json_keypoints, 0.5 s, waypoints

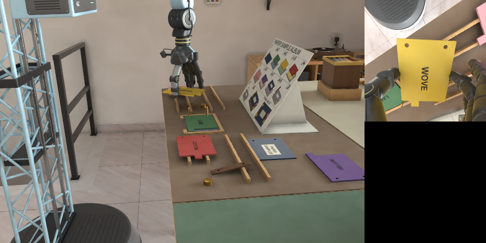R 529 79 85, 0 -1 -100, 50 87 -1, 100, tips 0 -64 176, 30 94 176, 0 60 178, -30 95 176. Camera 526 -1330 448, -1 94 -34, 100 -1 -3
{"arm": {"points": [529.7, 79.9, 204.7, 499.2, 26.9, 85.3, 559.3, 130.7, 84.1], "thumb": [0.0, -63.6, 176.2], "index": [30.3, 94.1, 176.0], "middle": [0.0, 59.7, 178.1], "ring": [-30.3, 95.1, 176.3]}}

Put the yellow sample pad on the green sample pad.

{"arm": {"points": [542.5, 33.3, 210.9, 496.6, 6.5, 91.1, 588.0, 59.2, 90.8], "thumb": [0.0, -46.7, 176.2], "index": [30.3, 94.1, 175.9], "middle": [0.0, 35.4, 176.7], "ring": [-30.3, 95.6, 176.3]}}
